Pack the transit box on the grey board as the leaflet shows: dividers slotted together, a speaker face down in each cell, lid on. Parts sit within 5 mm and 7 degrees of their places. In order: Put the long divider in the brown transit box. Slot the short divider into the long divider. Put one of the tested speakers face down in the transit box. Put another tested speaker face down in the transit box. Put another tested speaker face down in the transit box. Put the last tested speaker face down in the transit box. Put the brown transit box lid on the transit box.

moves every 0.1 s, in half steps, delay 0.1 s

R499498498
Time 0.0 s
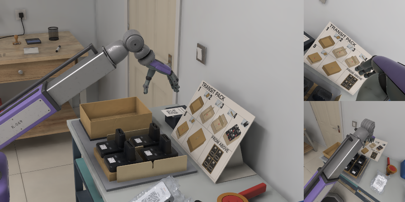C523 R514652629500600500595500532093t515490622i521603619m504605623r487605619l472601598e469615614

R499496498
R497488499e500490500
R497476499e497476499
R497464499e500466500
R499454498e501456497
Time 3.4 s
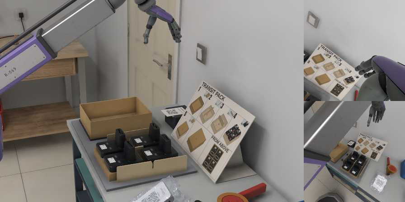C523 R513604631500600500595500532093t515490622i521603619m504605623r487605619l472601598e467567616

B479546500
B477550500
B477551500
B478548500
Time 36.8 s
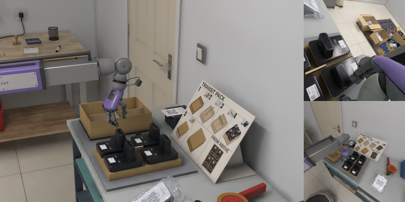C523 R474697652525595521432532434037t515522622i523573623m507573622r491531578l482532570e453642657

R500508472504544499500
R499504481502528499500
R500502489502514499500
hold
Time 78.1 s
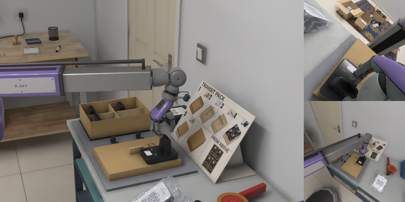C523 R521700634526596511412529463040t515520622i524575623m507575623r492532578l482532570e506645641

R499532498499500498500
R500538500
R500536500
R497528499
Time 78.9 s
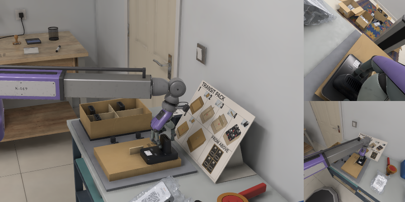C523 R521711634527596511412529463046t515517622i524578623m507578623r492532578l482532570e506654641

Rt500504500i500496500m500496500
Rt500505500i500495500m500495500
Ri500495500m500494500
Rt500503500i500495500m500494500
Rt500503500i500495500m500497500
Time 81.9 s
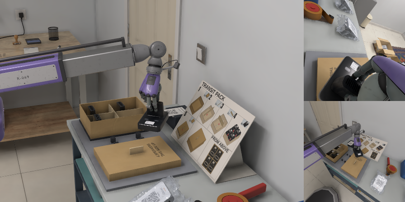C523 R508680657506597525479525406024t515528621i525567623m506568622r492528565l483531557e481628668

R464500563498424501500
R463504561497426499500
R464508563497426499500
R463510561497424499500
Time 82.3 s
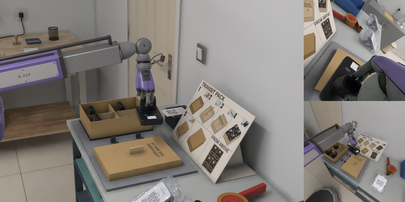C523 R502681668494597523525524406024t515528621i525567623m506567622r492528565l483531557e470629675

R463510561499424496500
R464512563499424496500
R462512564499426496500
R462512564499424498500
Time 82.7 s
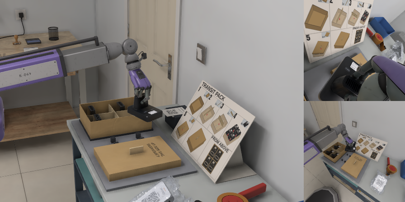C523 R493684683484598513575521438024t515528621i525567623m506567622r492528565l483531557e453633682

R462512564501424497500
R463512561501426497500t505526490i496481495r499501498
R463514561501426497500
R463514561503426497500
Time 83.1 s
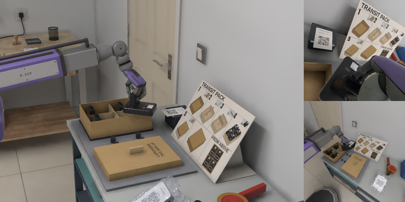C523 R486687696481598502597519485024t515528621i523567623m506567622r492528564l483531556e444636685

R467514553503434497500
R471512543503446497500
R480508531502462499500
R486506520502476499500
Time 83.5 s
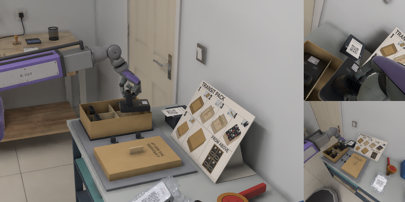C523 R480690706484599495595517525024t516528621i522567623m505566622r492529564l483531556e440639687

R493502509502488499500
hold
Rt502526489m500489495
R499496496502500499500
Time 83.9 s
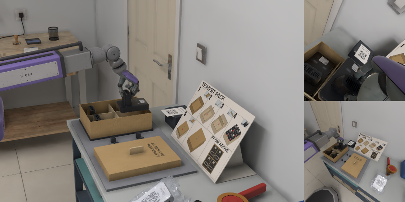C523 R478692709485599493592516536024t516528621i522567623m505566622r492529564l483531556e439640687

hold
hold
R501502497502498499500
R501508497502494499500
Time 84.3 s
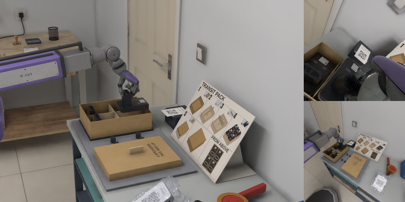C523 R478692709485599494592516537024t516528621i522567623m506567622r492529564l483531556e439640687

R499514496502494499500
R499516496502496499500
R500518496t502525490i499480494
R502516495
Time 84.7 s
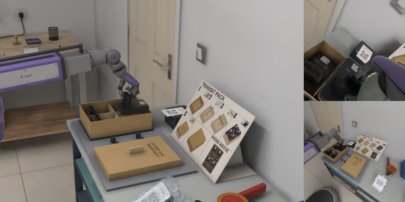C523 R479695709486599494590515540024t516528621i522567623m506567622r492529564l483531556e439643686

R502516495
R503514497
R501518497
R499524498
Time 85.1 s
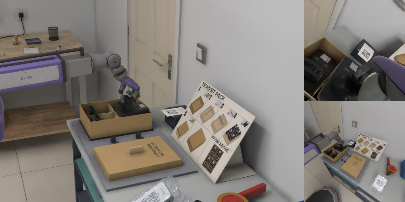C523 R479699708486599495590515540024t514528621i524566623m506567622r492529564l483531556e440646685

R499538496
R499548498
R497552499
R498552501
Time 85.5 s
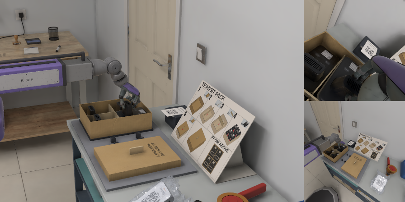C523 R479709708485599495590516540024t514528621i524566623m506567622r492529564l483531556e440655685

R497542499
R497528499
R497514499
R499506498
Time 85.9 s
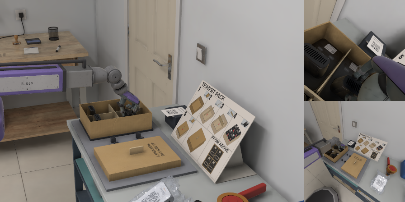C523 R479717708485599495590516540023t514528621i524566623m506567622r492529564l483531556e440661685

hold
R499498498500498500500t505526490
hold
hold
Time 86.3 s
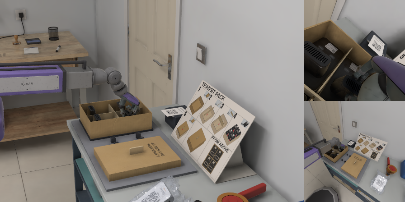C523 R479718708486599494590515541023t514528621i524566623m506567622r492529564l483531556e440661686

Rt503520493i498486496m500491496r500500499
Rt501507498i499495499m500497499
R499496496t500499500i500501500m500501500r499500500l499500500
Rr499500500l500500499
R499496498m500501500r500500499l501500500
R499494498t500499500i500501500r501500500l501500500
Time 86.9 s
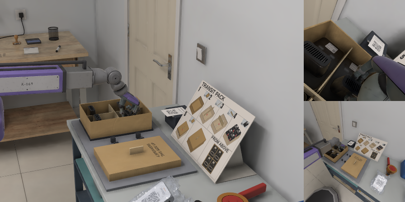C523 R479717708486599494590516541028t515526621i525568623m506569622r491528564l482531556e440661685

R499488498t500497500i500503500m500503500
R499480498t500496500i500504500m500504500
R499464496i500504500r500500503l500499504
R499448492500496500500r499501506l500500505
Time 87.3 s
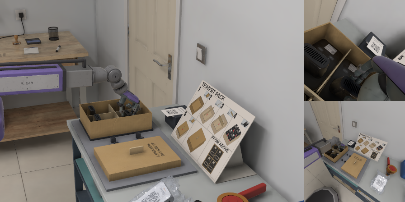C523 R479715708486599494590516541034t514523621i525571623m506572622r492528565l483531556e440660685

R502440478502486499500i499501500m500500501l500501509
R505440464501476497500r499503506l500500505
R508450441503466497500r500502505l500501508
R511466427503456497500r500501503
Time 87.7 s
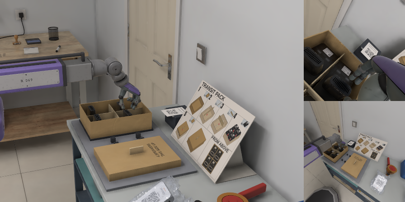C523 R480703703488599493584514552036t514522621i524573623m506573623r491531573l482531564e441650681

R513482411503444497500r500501503l500501505
R515496404503438497500r500500502
R515506398505436496500m500501500l500501502
R516512396506434498500r500500501
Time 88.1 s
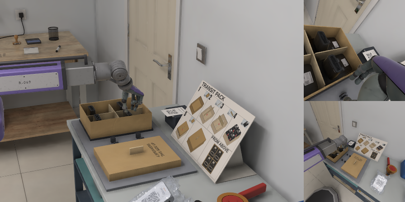C523 R483700685494599492557510581036t514522621i524573623m506573623r491532578l482532569e448647662

R517516397506434498500
R517522397506434498500
R517528397506436498500l500500501
R517532397504436499500
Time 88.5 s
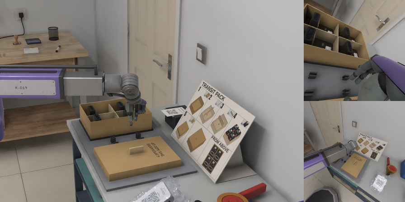C523 R487705661500600496509504600037t514522621i524573623m506573623r491532578l482532570e463653635

R516530400504436500500
R516530406503440503500
R513526420501448504500
R511520438501460504500
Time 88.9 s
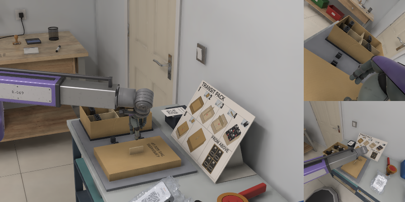C523 R490710644501600499471501596037t514522621i524573623m506574623r491532578l482532571e474658623

R506512459500472504500
R503508475499482503500
R500502489
hold
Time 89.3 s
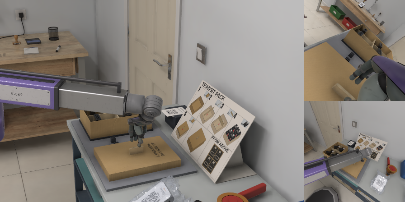C523 R492713637500600501454499589037t514522621i524573623m506574623r491532578l482532571e483661616

hold
hold
R500508500t501503501i500495500m500496500
R500518500t501504501i500494500m500494500
R500530500498500501500t500504500
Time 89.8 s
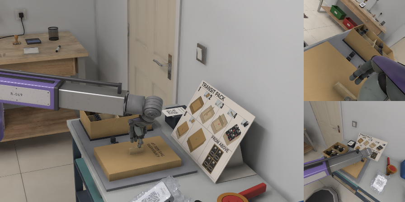C523 R492715636500600500454500589031t515524622i524569623m506570623r491532578l482532571e483663616

R500538500t500502500m500499500
R497534499t500506498i500496499m500497499r500499498l501500499
R497524499t500501500i500500499m500499500r500500499l501500500
R497510499t500501500i500499500m500499500
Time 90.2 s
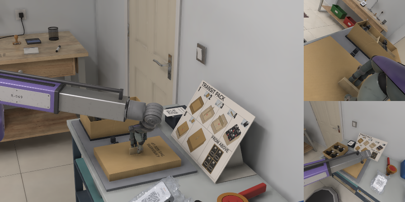C523 R492722636499600499454500589023t515528621i524565622m506567623r492531578l482532570e484668617

Rt500504499i500498500m500498499r500499498l500500499
Rt501510497i499495499m500495498r500499496l501499497
R500498500t500499500i500502500m500501500r499500500l500501501
Rr500500502l500501502
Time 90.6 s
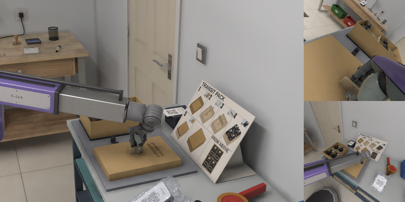C523 R492722636499600499454500589015t516534620i523562622m506564622r492531576l482531568e483669617

Rt499495502
Rt500501501i500499500m500497500
Rt500504500i500497500m500496500
Rt500505500m500496500r500500499
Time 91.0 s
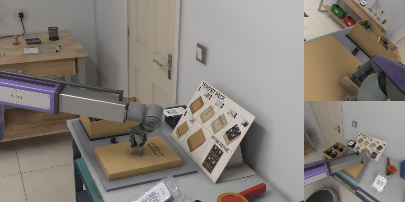C523 R492722636499600499454500589021t515530622i524566623m506565622r492531579l482532570e484669617

Rt500504500i500497500m500496500
Rt500504500i500497500m500496500
Rt500504500i500497499m500496500
Ri500497499m500496500
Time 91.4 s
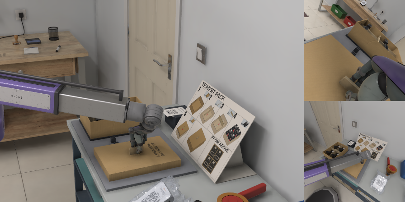C523 R492722636499600499454500589011t515535622i524562623m506560622r492531578l482532570e484669617

Rt500503500m500496500
Rt500503500i500500501m500496500
Rt500504500m500501500
Rt500499500
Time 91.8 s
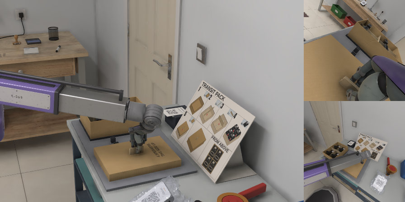C523 R492722636499600499454500589005t515538622i524560622m506557623r492531578l482532570e484669617

Ri500497500m500501500
Ri500496499
Ri500495499
Ri500496499
Rt500506498i499499500m500497499
Rt502518493i498494498m499491496r500499496l501499498
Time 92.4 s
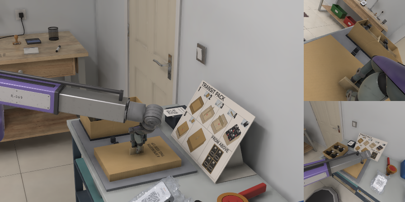C523 R492722636499600499454500589006t515537622i524556622m506558623r492531578l482532570e484669617

Rt503527487i497489496m499487493l501499496
Rt504526486i498486495m499487493r500499496l502499496
Ri498486495m499487493r500499496l502500496
R497492499t504525487r500499496l502500496
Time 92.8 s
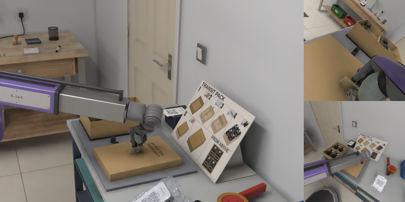C523 R492722636499600499454500589000t515540621i523556622m506555622r492530575l483531566e484669617

R497482499r500499496l501499496
R496466501499504498500r500499496l500499496
R497448508500510496500r500499496l500499496
R493428515500520494500r500499496
